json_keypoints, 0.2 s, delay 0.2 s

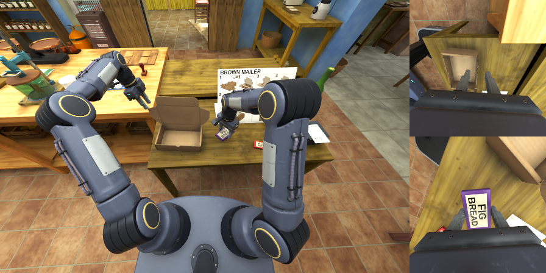R 513 -95 92, 0 0 -100, 73 69 0, 59. L 591 327 216, -1 -27 -96, 100 -1 -1, 34. Base. Head 2 54. Camera 47 4 704, 58 2 -82, 4 -100 0
{"right": {"points": [513.6, -94.6, 211.8, 484.7, -122.4, 92.0, 542.3, -68.1, 91.6]}, "left": {"points": [592.1, 360.2, 331.7, 618.1, 327.1, 216.1, 563.8, 327.6, 216.5]}, "base": [0.0, 0.0, 0.000], "head": [0.035, 0.950]}

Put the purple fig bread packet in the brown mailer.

{"right": {"points": [504.6, 4.8, 218.9, 484.3, -28.4, 99.0, 524.2, 38.0, 98.8]}, "left": {"points": [592.2, 360.3, 331.5, 618.2, 327.2, 215.9, 563.9, 327.7, 216.3]}, "head": [0.037, 0.950]}
